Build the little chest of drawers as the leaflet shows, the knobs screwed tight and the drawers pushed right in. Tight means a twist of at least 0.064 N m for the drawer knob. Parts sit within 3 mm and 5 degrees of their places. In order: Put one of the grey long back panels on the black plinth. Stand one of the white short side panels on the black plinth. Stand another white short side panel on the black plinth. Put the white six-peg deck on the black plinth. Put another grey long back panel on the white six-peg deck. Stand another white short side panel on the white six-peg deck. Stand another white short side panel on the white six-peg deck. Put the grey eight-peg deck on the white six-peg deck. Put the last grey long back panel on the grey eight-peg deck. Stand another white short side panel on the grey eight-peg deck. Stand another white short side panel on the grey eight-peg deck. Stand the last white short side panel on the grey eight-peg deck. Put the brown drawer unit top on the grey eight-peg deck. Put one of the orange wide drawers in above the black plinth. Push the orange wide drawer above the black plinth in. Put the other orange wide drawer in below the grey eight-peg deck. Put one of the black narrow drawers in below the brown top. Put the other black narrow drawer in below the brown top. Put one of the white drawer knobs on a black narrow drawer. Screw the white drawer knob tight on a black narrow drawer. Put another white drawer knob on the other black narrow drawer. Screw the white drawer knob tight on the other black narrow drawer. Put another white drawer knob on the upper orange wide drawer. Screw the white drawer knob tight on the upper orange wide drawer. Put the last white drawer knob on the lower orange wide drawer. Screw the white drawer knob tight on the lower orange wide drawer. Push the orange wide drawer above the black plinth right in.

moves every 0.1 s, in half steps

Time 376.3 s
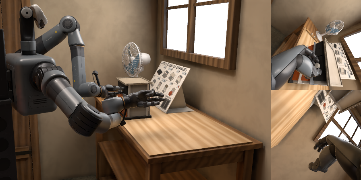C512 R528574571591488460539485591050t517514624i527580625m506580625r487540567e459569483 L481579644595501531528457414022t517474624i525434625m506436624r487459559e415493637

Lr500501506
Lm500496500r500500505
Lt500499500m500496501
L498502500494500499500m500496501
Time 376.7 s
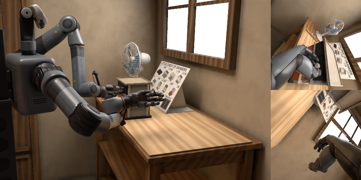C512 R527574571591488460539485591050t517514624i527580625m506580625r487540567e459569483 L481579644595501531528457414024t517474623i525433625m506434624r487460566e415493637

L492502498477500493500
L489502495454500484500m500496501
L487502495429500476500
L490500498412500471500m500499501
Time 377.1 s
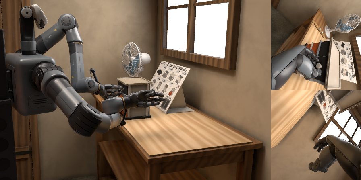C512 R528574571591488460538485591050t517514624i527580625m506580625r487540567e459569483 L479579643595501530524436427025t517473624i525433625m506431625r487460566e410490648

L496498501406500469500m500502500
L498498502406500469500m500503500
L500498502406500469500
L500500502412500471500
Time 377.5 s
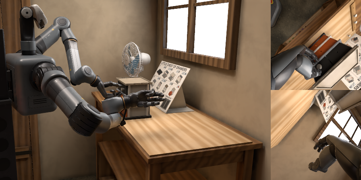C512 R528574572591488460538485591050t517514624i527580625m506580625r487540567e459569483 L478578643595500531505401486024t517473624i525433625m506432625r487460566e393496676

L499500504430500474500
L499500504450502483500
L500498502475502491500
hold
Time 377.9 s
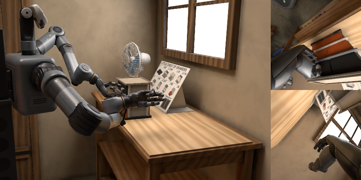C512 R527574572591488460538485591050t517514624i527580625m506580625r487540567e459569483 L478578645595500532489406532024t517473624i525433625m506433625r487460566e382507690

L500500498
hold
Le503492497
Le508474483
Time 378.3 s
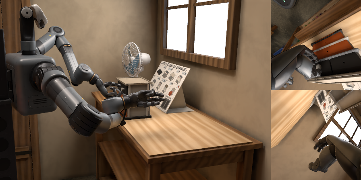C512 R528574572591488460539485591050t517514624i527580625m506580625r487540567e459569483 L478578644595499532488406532024t517473624i525433625m506433625r487460566e382506690

Le510458472
Le512454466
L500500502e512452462
Le510460465
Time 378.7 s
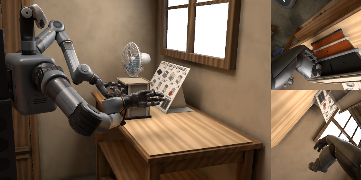C512 R528574571591488460539485591050t517514624i527580625m506580625r487540567e459569483 L478578644595499531488406532024t517473624i525433625m506433625r487460566e384497683

hold
hold
hold
L500500500477500493500
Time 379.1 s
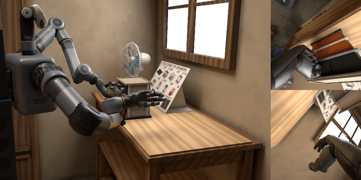C512 R528574572591488460539485591050t517514624i527580625m506580625r487540567e459569483 L478578644595499532488406532024t517473624i525433625m506433625r487460566e385495681

L500500498454500486500
L500500502435500478500e441594575
L500500502424500473500
L500502502420500472500e429632562
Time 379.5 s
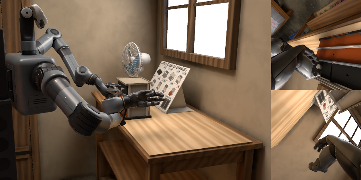C512 R528574572591488460538485591050t517514624i527580625m506580625r487540567e459569483 L478578644595499533476432569024t517473624i525433625m506433625r487460566e374513695

L500502502420500472500
L500502502422500473500e443630528
L499502506420500472500e456616515
Re500500500 L499502504417500469500e479588504
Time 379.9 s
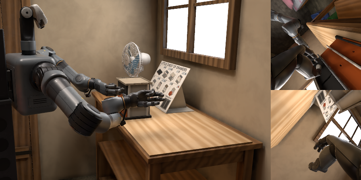C512 R528574572591488460538485591050t517514624i527580625m506580625r487540567e459569483 L478578645594500534466488593024t517473624i525433625m506433625r487460566e362540702

L502502500409500468500
L503500497401502464500e516580491
L501500496396502463500
L498498498394500462500e532596474
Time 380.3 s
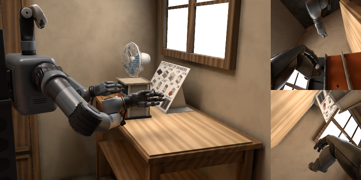C512 R528574572591488460539485591050t517514624i527580625m506580625r487540567e459569483 L478579645594500533471551581024t517473624i525433625m506433625r487460566e364557700

L498498500394498462500
L500498500394498462500
L500498500396498463500e533604442
L500498500393498464500
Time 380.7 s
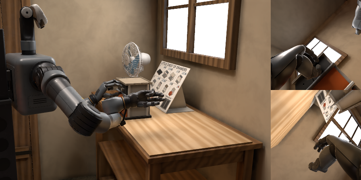C512 R528574572591488460539485591050t517514624i527580625m506580625r487540567e459569483 L478578645594501533496600509024t517473624i525433625m506433625r487460566e370579691

L500500500393496464500e529594424
L498500502395496465500
L498500502393496464500
L500500502393498464500e518568410
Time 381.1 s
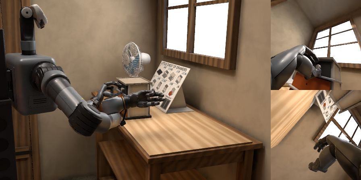C512 R528574572591488460539485591050t517514624i527580625m506580625r487540567e459569483 L477579645594502533521574436024t517473624i525433625m506433625r487460566e375597674

L505500503410498470500
L513500505431498479500
L513500505458498487500e506524452
L509500504
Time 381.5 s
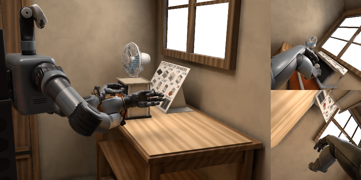C512 R528574571591488460539485591050t517514624i527580625m506580625r487540567e459569483 L479579646594502533532527409024t517473624i525433625m506433625r487460566e377606660

L503500503
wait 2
L500500500
Lt500499500i500501500m500502500
Lt500495500i500505500m500506500
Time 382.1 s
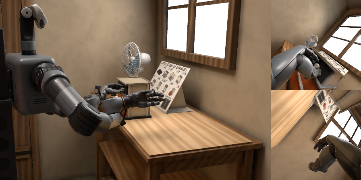C512 R528574572591488460539485591050t517514624i527580625m506580625r487540567e459569483 L480579646594502534532527409023t517473624i525433625m506433625r487460566e378606660

hold
Lt500495500i500505500m500506500
Lt500496500i500505500m500506500
Lt500501500i500505500m500501500
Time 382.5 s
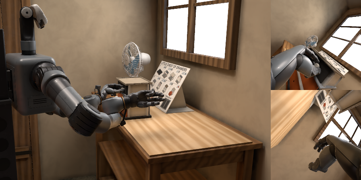C512 R528574572591488460539485591050t517514624i527580625m506580625r487540567e459569483 L480579646594502534532527409013t517469624i525439625m506439625r487460566e378606660

Lt500501500i499506500m500500499
Lt500493498i500502499m500504498
Lt501486496i500503498m500507497r500500497
Lt501487497m500506498
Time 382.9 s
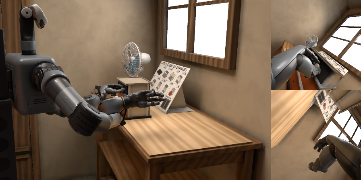C512 R528574572591488460539485591050t517514624i527580625m506580625r487540567e459569483 L480579646594502534532527409011t517468624i525441625m506441625r487460566e378606660

Lt501487497i500505498m500506498r500500497
L500500500511500505500m500507497r500500497
L500500500528500510500r500500497
L500500500550500517500r500500497
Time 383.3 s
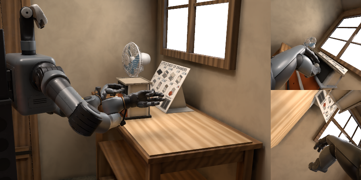C512 R528574571591488460539485591050t517514624i527580625m506580625r487540567e459569483 L480579646594502534531537412010t517467624i525441624m506441625r487460561e377605662

L498500500569500523500r500500497
L498500500578502525500e491456570
L500500500580502526500t501487496i500506498m500508497r500499498
L500500500580502526500t501485495i499507498
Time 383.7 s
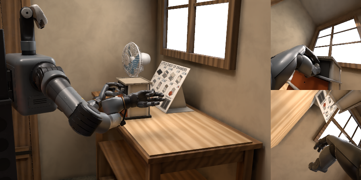C512 R528574572591488460539485591050t517514624i527580625m506580625r487540567e459569483 L480579646594501534519582446010t517467624i525441624m506441625r487459558e375596675

L500500498578500525500t502484494m500509496r500499499e486438564
L498500500580500528500r500499499
L500500500580502528500m500510496r500499499
L500500500578502527500t501484495i499508497r500499499
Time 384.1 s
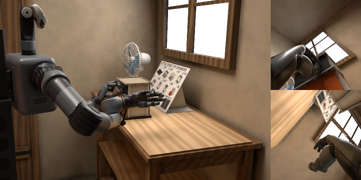C512 R528574572591488460539485591050t517514624i527580625m506580625r487540567e459569483 L480579646594501534499600502009t517467623i525441625m506441625r487458557e372583688

L500500500578502527500e481420549
L500500500580502528500
L500500500580502528500
L500500500580502528500
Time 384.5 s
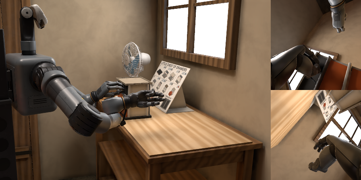C512 R528574572591488460539485591050t517514624i527580625m506580625r487540567e459569483 L480579646594500534479579558009t518467624i525442624m506442625r486457556e367566698

L500500500578502527500
L500500500578502527500e482426517
L500502500580500528500t498486495i500506498m500507497
L500502500580500528500t497484495i499508498
